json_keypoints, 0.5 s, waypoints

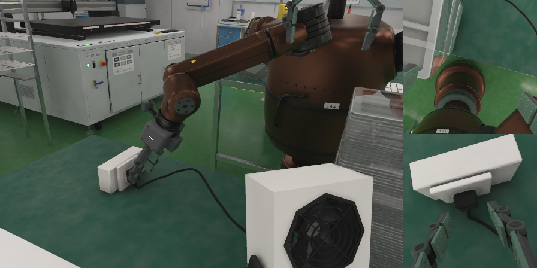R 650 -355 826, 0 -47 -88, -100 0 0, 57. L 510 38 1181, 0 0 -100, 0 -100 0, 138. Camera 1225 114 1269, -81 -41 -41, -47 88 3
{"right": {"points": [649.7, -299.1, 931.9, 688.4, -355.3, 825.9, 611.5, -355.7, 825.9]}, "left": {"points": [510.3, 38.1, 1301.0, 510.2, -40.9, 1181.0, 510.2, 117.1, 1181.0]}}

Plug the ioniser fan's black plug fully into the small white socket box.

{"right": {"points": [649.7, -259.6, 980.3, 688.0, -315.7, 874.1, 611.0, -315.9, 874.4]}, "left": {"points": [510.5, 38.0, 1300.7, 510.4, -41.0, 1180.7, 510.4, 117.0, 1180.6]}}
